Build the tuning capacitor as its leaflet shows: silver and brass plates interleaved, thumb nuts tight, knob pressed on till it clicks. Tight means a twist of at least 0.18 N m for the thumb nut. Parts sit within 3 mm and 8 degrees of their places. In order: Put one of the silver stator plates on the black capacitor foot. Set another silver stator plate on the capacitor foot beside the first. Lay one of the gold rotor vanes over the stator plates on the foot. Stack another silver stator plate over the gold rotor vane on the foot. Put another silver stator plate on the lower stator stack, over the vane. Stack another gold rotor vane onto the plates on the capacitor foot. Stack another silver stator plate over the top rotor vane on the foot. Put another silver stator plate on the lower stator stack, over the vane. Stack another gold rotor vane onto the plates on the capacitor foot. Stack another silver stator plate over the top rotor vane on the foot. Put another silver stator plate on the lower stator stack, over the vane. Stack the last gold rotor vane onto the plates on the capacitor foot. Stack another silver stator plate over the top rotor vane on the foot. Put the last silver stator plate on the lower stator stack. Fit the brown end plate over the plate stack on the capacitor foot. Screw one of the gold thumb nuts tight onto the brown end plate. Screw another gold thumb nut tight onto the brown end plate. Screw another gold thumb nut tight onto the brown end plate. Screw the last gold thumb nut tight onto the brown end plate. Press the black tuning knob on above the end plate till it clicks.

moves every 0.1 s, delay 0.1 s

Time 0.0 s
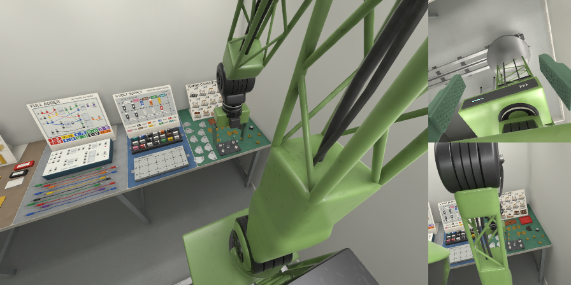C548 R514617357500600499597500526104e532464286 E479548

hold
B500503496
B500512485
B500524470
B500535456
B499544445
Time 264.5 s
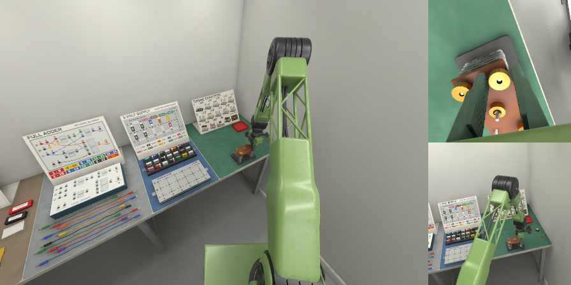C544 R570713453500600500542500409031e564544405 E499544

R500500500500459500500
R500500500500459500500
R500500500500458500500
R500500500500458500500
R500500500500459499500
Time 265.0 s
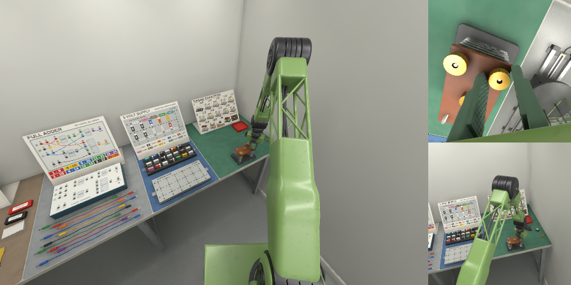C544 R570713453500600500594500465031e564544405 E499544

R500500500500459499500
R500500500500458500500
R500500500500458500500
R500500500500459500500
R500500500500459500500
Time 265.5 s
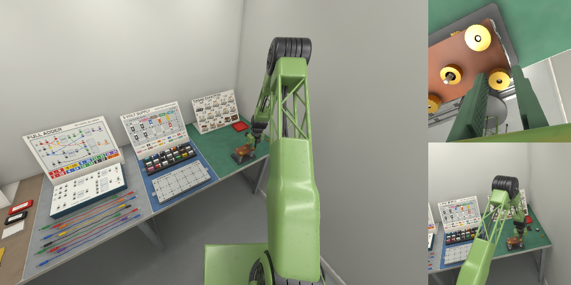C544 R570713453500600500591500542031e564544405 E499544

R500500500500458500500
R500500500500458500500
R500500500500459500500
R500500500500459500500
R500500500500458499500
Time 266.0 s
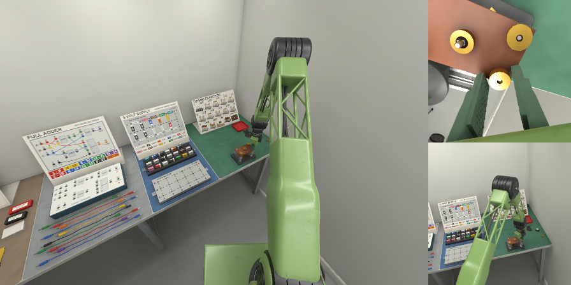C544 R570713453500600500535500594031e564544405 E499544

R500500500500458499500
R500500500500459500500
R500500500500459500500
R500500500500458500500
R500500500500458500500
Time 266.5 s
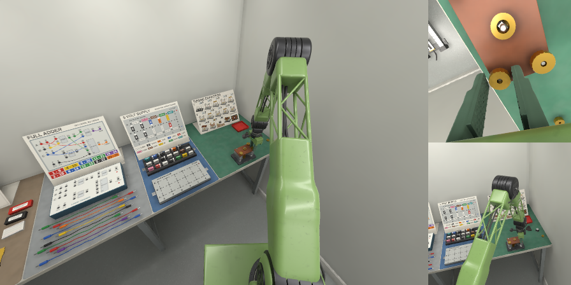C544 R570713453500600500466500594031e564544405 E499544

R500500500500459500500
R500500500500461500500
R500500500500476500500
R500500500500492500500
hold
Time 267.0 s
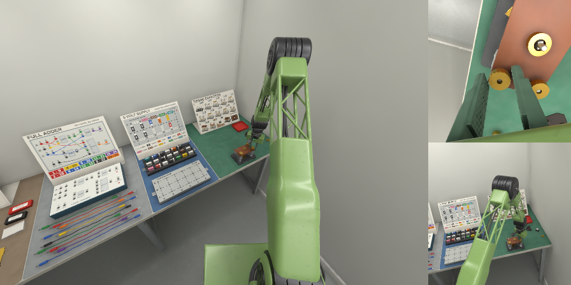C544 R570713453500600500411500545031e564544405 E499544

hold
R500500500500500500489
hold
hold
hold
hold
